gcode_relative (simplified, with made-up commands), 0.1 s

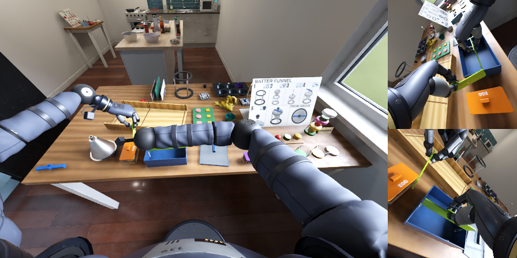R 488 161 122, 5 -6 -100, 100 8 5, 0, tips 15 41 124, 24 54 125, 6 54 125, -10 43 56, -22 42 51. L 559 301 170, 0 0 -100, -33 94 0, 0, tips 15 -39 124, 24 -52 126, 7 -53 125, -10 -43 56, -22 -42 51. Base. Head 0 49. Camera 128 0 638, 66 0 -75, 0 -100 0

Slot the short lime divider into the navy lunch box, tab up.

T1 G91 G1 X-0.4 Y0.5 Z-1.1
